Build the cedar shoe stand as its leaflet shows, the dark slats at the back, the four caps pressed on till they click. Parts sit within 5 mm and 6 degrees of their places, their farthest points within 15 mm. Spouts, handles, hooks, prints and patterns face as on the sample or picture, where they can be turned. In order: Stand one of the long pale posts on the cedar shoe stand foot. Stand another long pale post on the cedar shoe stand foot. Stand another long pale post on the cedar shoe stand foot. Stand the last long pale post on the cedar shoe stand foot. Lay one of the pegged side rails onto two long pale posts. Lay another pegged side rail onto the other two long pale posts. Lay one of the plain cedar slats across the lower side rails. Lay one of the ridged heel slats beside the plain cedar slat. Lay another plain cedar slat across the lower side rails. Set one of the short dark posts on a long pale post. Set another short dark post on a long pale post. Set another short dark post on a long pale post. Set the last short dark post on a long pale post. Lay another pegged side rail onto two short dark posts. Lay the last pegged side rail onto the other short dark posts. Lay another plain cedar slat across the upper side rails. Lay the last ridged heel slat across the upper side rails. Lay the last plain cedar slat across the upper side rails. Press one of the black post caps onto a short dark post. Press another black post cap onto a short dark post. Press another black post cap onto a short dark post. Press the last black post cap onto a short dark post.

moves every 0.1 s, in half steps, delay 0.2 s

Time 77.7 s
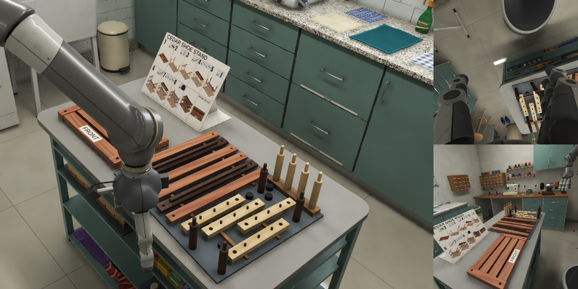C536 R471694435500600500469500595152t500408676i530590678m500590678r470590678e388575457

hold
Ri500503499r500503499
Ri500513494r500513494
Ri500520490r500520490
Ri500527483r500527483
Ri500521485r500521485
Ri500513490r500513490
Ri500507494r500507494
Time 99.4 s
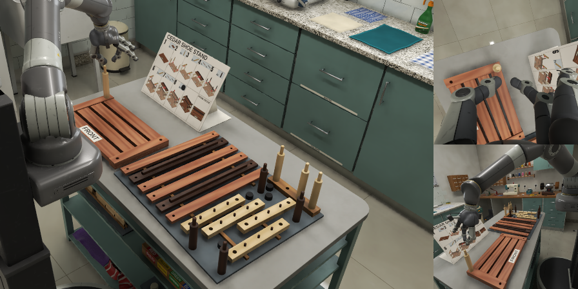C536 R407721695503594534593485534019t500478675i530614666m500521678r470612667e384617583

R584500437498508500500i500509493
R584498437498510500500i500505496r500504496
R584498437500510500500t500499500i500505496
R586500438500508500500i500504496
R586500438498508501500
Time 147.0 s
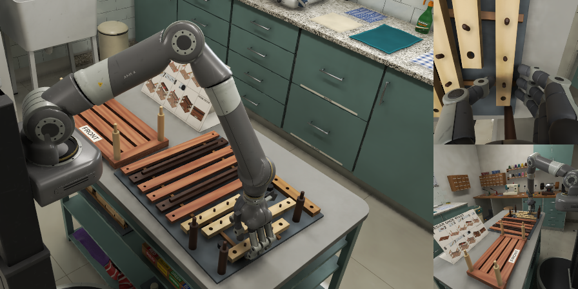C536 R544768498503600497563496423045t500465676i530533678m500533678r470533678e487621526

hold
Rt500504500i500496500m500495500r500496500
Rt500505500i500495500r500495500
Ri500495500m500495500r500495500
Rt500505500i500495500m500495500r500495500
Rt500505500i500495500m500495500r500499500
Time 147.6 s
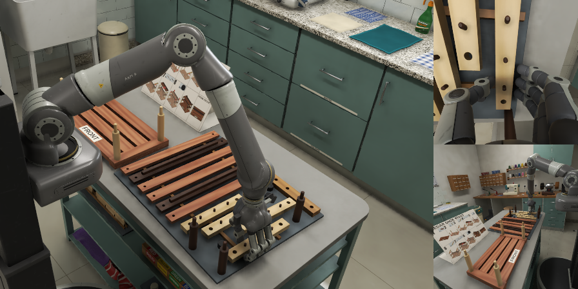C536 R544770498503600497563496423038t500468676i530529678m500529678r470529678e488622526

Rt500499500i500495500m500495500
Rt500503499i500499499m500498499r500497499
Rt500512496i500495498m500494498r500492498
Rt500521493i500492497m500491497r500488497
Rt500523492i500490497m500488496r500487496
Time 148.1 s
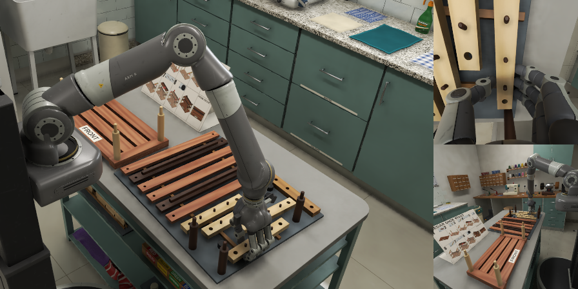C536 R544770498503600497563496423033t500469676i530525678m500526679r470528678e488622526

R498498501i500489497r500487496
R498486501m500487496
R500468502r500487496
R500442502
R495424505
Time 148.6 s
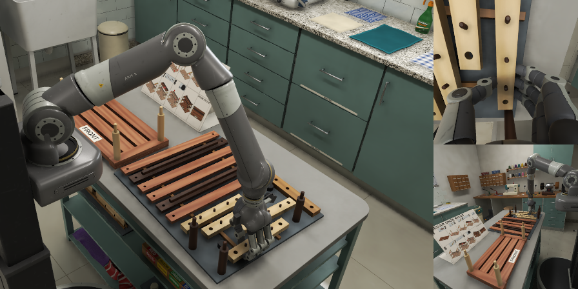C536 R543769498503600497563496423030t500473675i530525678m500526678r470527678e488621526

R486410515
R476406525
R463412537
R454422547
R446434557500498502500
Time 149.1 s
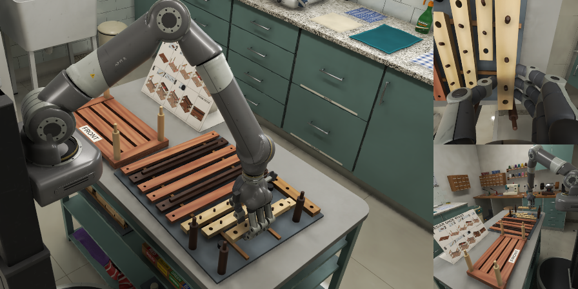C536 R539746502504600497563495423030t500473675i530525678m500526678r470527678e472603531

R438444564
R433456569
R432466571
R430474572
R429480574
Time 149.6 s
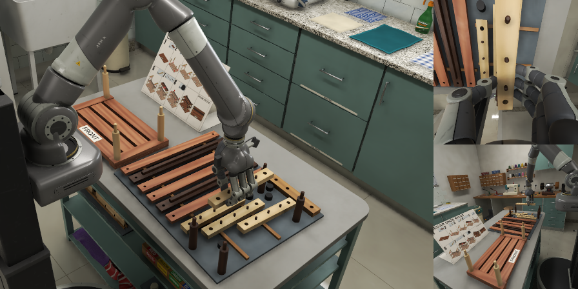C536 R523730519504600497564496423030t500473675i530525678m500526678r470527678e452589537

R429484574
R428488574
R427492575e438486519
R427494575500498502500
R429496576
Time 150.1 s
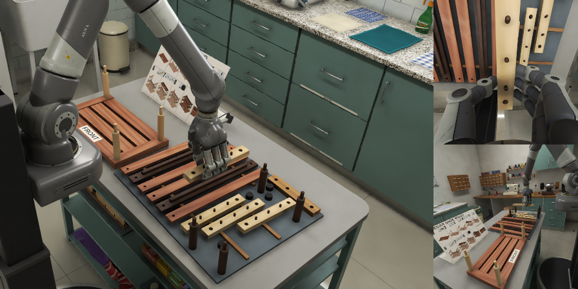C536 R503725539504600497564496423030t500473675i530525678m500526678r470527678e433582542

R428496574
R428496574
R428496574
R429494574
R429494574
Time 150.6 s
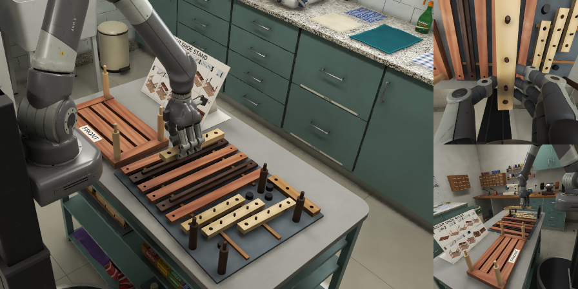C536 R485724558503600497564495424030t500473675i530525678m500526678r470527678e421580544

R428496574502498500500
R428496574
R427494575
R429494576
R429496574
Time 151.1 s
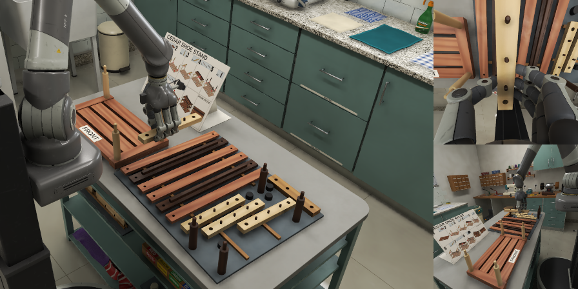C536 R465723579503600497565496424030t500473675i530525678m500526678r470527678e408580546

R428496574
R428496574
R428496574
R430494572502498500500
R429494574
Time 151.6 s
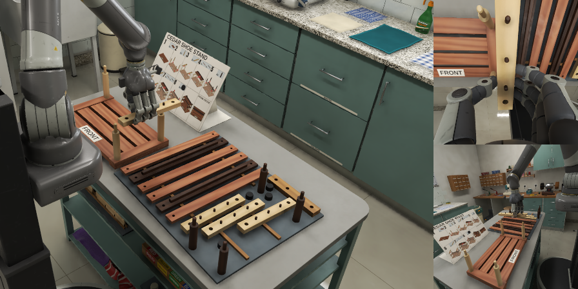C536 R445722600503600497565496424030t500473675i530525678m500526678r470527678e396583551

R428496574
R428496574
R429494574e459530525
R429494574
R428496574
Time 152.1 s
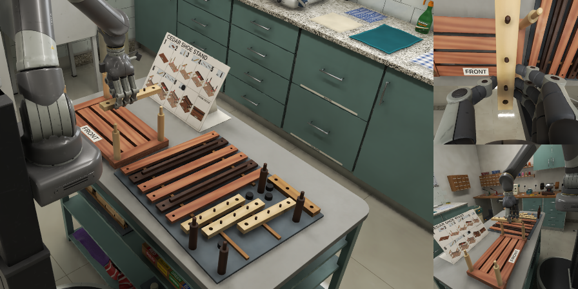C536 R423720623503600497566496425030t500473675i530525678m500526678r470527678e383590558

R428496574500498500500
R429496574
R429496574
R430494572
R428494574
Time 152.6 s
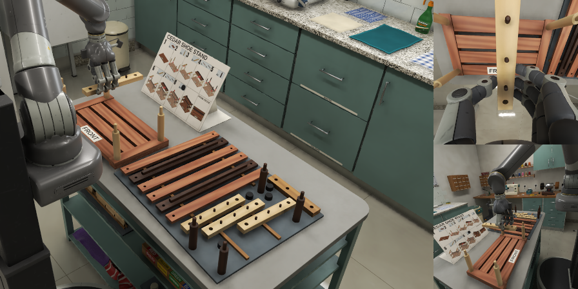C536 R405719642503600496566495425030t500473675i530525678m500526678r470527678e376598565

R428496574
R429496574
R429498574
R430502572504498501500
R436512565
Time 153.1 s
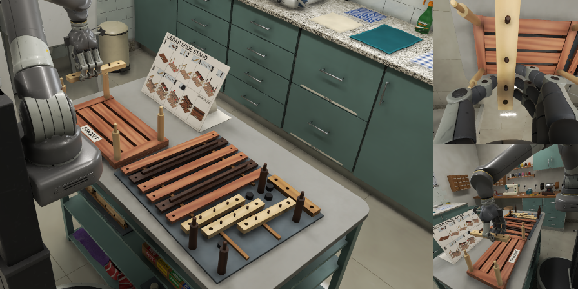C536 R385718663504600496566495425030t500473675i530525678m500526678r470527678e370612574

R448520556
R470528534
R489528514
R499516504501500502500
hold
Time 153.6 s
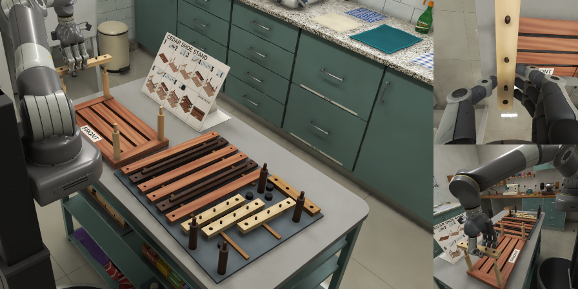C536 R370724679504600497567495426030t500473675i530525678m500526678r470527678e369632585

hold
hold
hold
hold
R498500500500500498500
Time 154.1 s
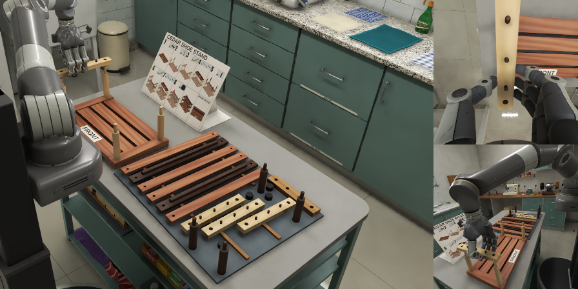C536 R370725679503600497567496426030t500473675i530525678m500526678r470527678e370632585

R497504497501502496500
R495508497501504496500
R497510497501504496500
R498510500
R498510500
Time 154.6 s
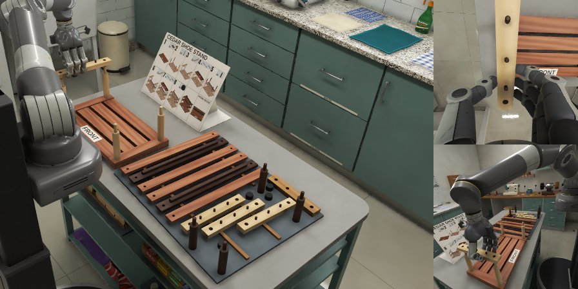C536 R369727679505600498565495424030t500473675i530525678m500526678r470527678e368633585

R500510498
R500510498t500520493i500488496r500488497
R500510500
R499510498
R499510498
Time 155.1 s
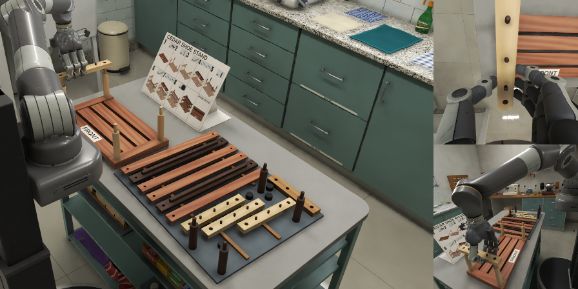C536 R369729679506600498565495424030t500472675i530525678m500526678r470527678e367634585

R499510498
R500510498
R500510498
R500510498
R500510498
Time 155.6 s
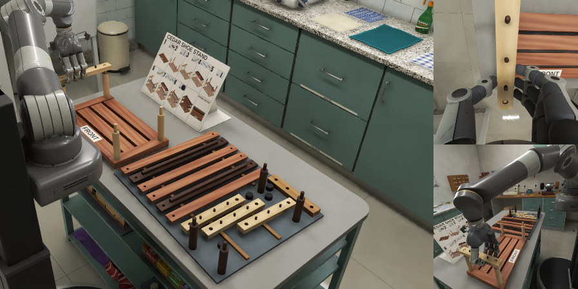C536 R368733678505600498565495424030t500472675i530525678m500526678r470527678e367635585

R500510498
R500510500
R500510500
R500510500
R500510498
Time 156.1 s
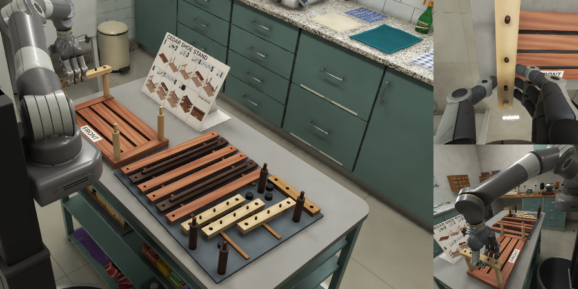C536 R368736678506600498565495424030t500472675i530525678m500526678r470527678e367637586

R500510500
hold
R500500500
hold
hold
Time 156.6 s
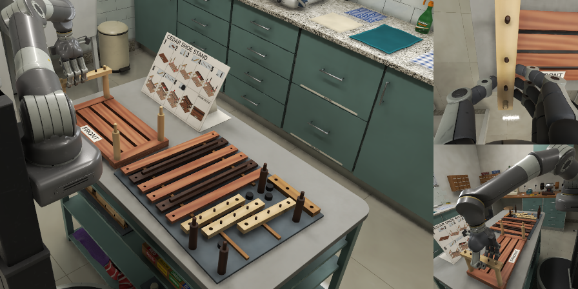C536 R368737678505600498565495424030t500472675i530525678m500526678r470527678e367638586

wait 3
Rt500518494i500489497m500488496r500490498
Rt500508498i500495499m500494499r500495499
Rt500499500i500501500m500501500r500501500
Rt500498500i500502500m500502500r500502500
Rt500498500i500503500m500503500r500503500
Rt500497500i500504500m500504500r500504500
Rt500495500i500505500m500505500r500504500
hold
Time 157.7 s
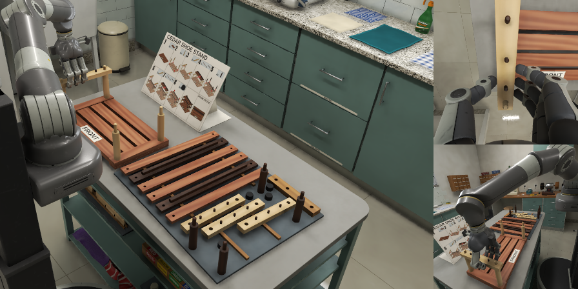C536 R368737678506600498565495424036t500470676i530528678m500529678r470530678e367637586

Ri500503500
hold
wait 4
R500498498
R500488498
R500472500
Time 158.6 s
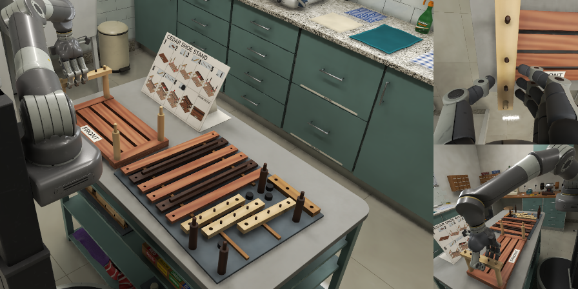C536 R368737678506600498565495424045t500465676i530533678m500533678r470533678e367637586

R512454491500494500500
R530442478500486498500
R550448462500478500500
R569468448500470500500
R579486442500466500500
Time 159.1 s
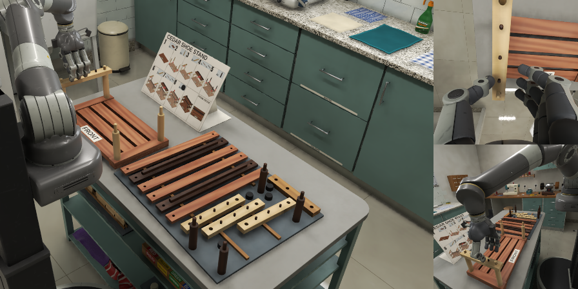C536 R374725674506600499572495431045t500465676i530533678m500533678r470533678e368625581

R579496442498464500500
R579502442499464498500
R579502442500464498500
R579502442500464500500
R579502442498466500500
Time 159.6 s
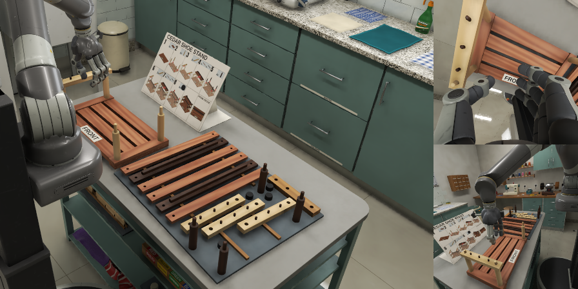C536 R394724659506600501590495457045t500465676i530533678m500533678r470533678e374609574

R581502443498466500500
R579502442500464500500
R579502442500464500500
R579500442500466500500
R579502442498466500500
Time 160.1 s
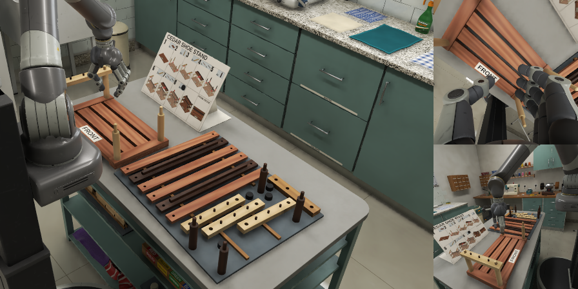C536 R418725642505600504600495494045t500465676i530533678m500533678r470533678e391594565

R579502442498464500500
R579502442500464500500
R579502442500466500500
R579502442500466500500
R579502444500464500500
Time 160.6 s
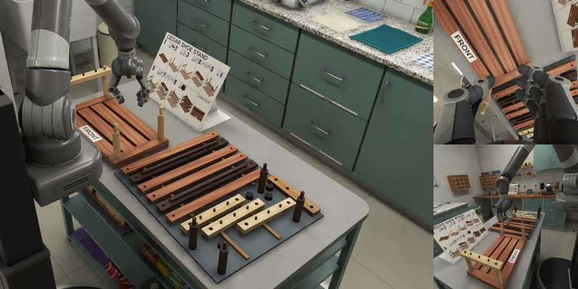C536 R440725625503600506596495527045t500465676i530533678m500533678r470533678e407587558

R579502442498464500500
R581502443498464500500
R579504442500464500500
R579502442500464500500
R579502442500466502500
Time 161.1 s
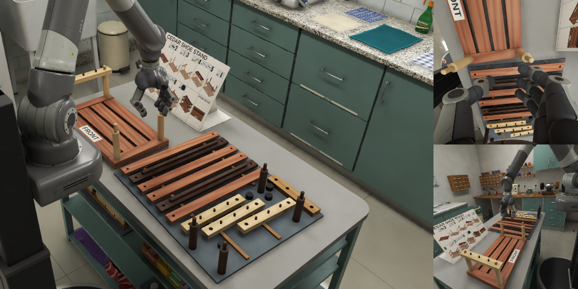C536 R460726611502600506583495556045t500465676i530533678m500533678r470533678e419585552

R579502442500466502500
R579504442500464500500e546504480
R579502444500464500500
R579502444498464500500
R579502442498464500500
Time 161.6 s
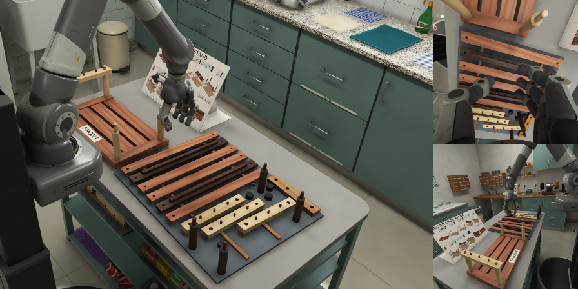C536 R482727595498600506559496581045t500465676i530533678m500533678r470533678e434584545

R579504442500464500500
R579504442500464500500
R579502444500464500500
R579502444500464500500
R579502442498466500500
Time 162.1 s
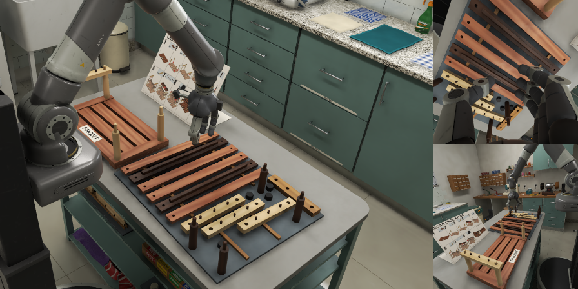C536 R503728579496600505528496596045t500465676i530533678m500533678r470533678e448587538

R579504442498466500500
R579504444500464500500
R579504442500464500500
R579506442500464500500
R579510444500464500500
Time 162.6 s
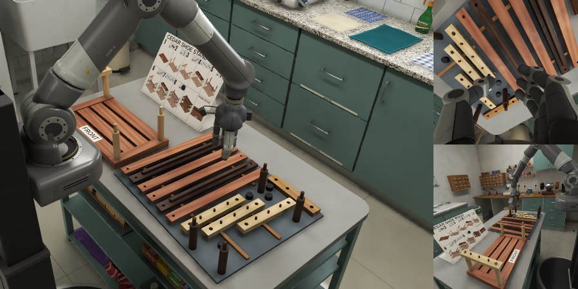C536 R528729561494600503490497599045t500465676i530533678m500533678r470533678e464594529

R579516444499464498500
R579522444499466498500
R577532444500466500500
R576542446500466500500
R571558449500468498500
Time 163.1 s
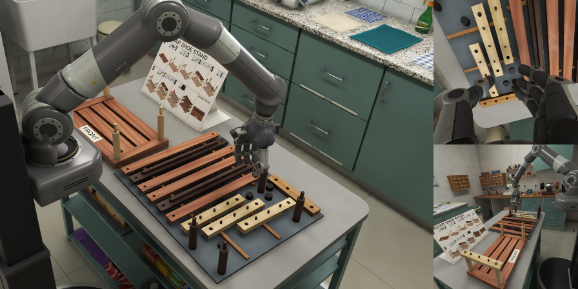C536 R547733547493600500460497592045t500465676i530533678m500533678r470533678e476603522

R561572457499472498500
R544580469499480498500
R529582482500488498500e533564499
R514568491500492498500
R505548497
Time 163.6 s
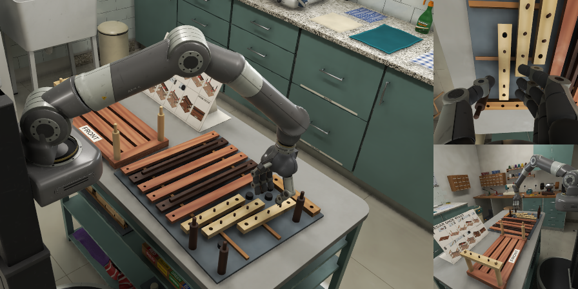C536 R564751535493600498438497579045t500465676i530533678m500533678r470533678e490622516

R500526500
hold
R500500502
hold
hold
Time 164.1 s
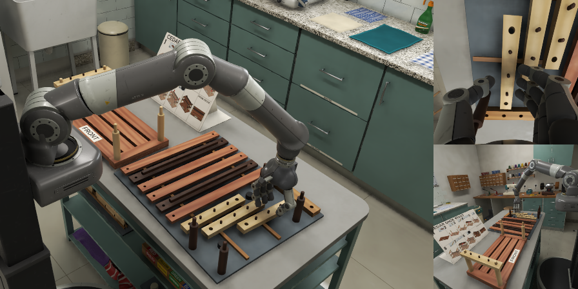C536 R565761534494600498436498577045t500465676i530533678m500533678r470533678e494630517

R498506500
R497516497
R497528497
R496534499500502500500
R501528496
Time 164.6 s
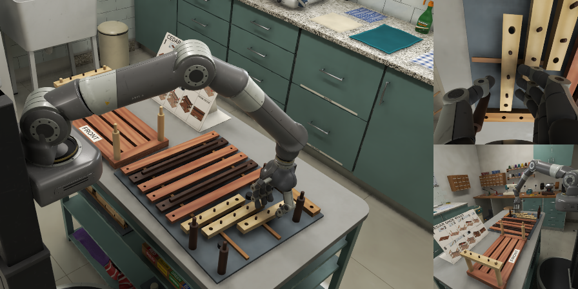C536 R564764534494600498436498577045t500465676i530533678m500533678r470533678e495632517

R509516490
R512506484
R510506484
R509504490
hold
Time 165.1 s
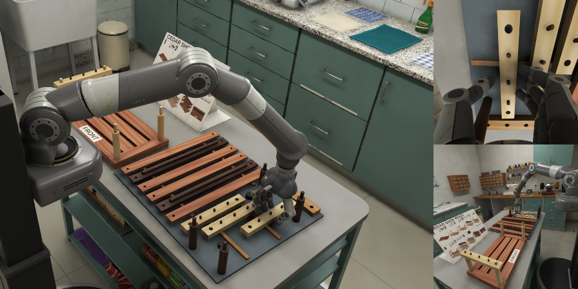C536 R566768531494600498437497577045t500465676i530533678m500533678r470534678e496636516

hold
hold
R500500502500496500500
R499500504500492500500
R497506503500492500500
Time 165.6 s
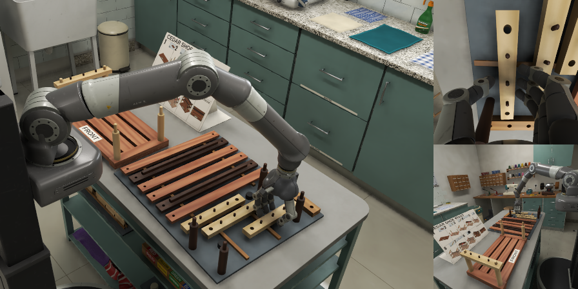C536 R567769531494600498437498577045t500465676i530533678m500533678r470534678e497637515

R497514503500494500500
hold
hold
R500500500
hold
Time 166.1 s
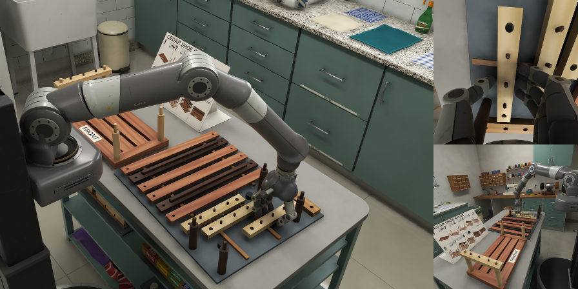C536 R566770531494600498433498574045t500465676i530533678m500533678r470534678e497638515

Rt500504500i500496500m500495500r500495500
Rt500505500i500495500m500494500r500494500
Rt500505500i500495500m500494500r500494500
Rt500505500i500495500m500494500r500494500
Rt500505500i500495500m500494500r500494500
Rt500499500i500495500m500499500r500499500
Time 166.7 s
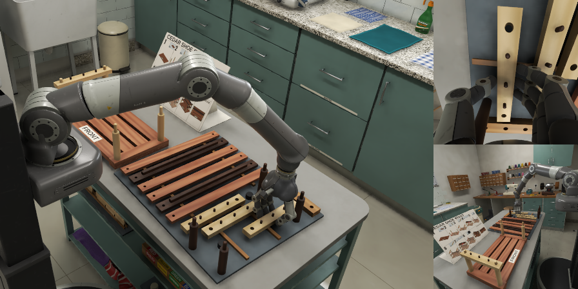C536 R566770531494600498433498574034t500470676i530528678m500527679r470527678e497638515

Rt500504499i500499500m500497499r500497499
Rt500513496i500495498m500493497r500493497
Rt500521493i500491497m500489497r500489497
Rt500523491i500489496m500488496r500488496
R500498500
R500486500t500522492m500487496
